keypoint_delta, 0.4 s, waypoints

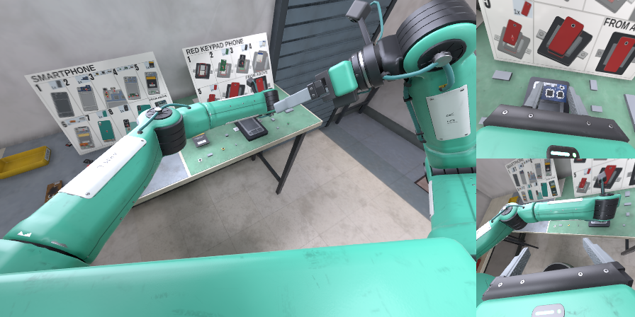R 122 223 333, -68 67 30, 62 31 72, 110. L 35 489 671, -36 65 67, 89 1 46, 49. Base. Camera 1387, 0 79 61, 100 0 0

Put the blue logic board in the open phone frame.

R500500500500500500500500500 L497515501494500498502500501 B500500500
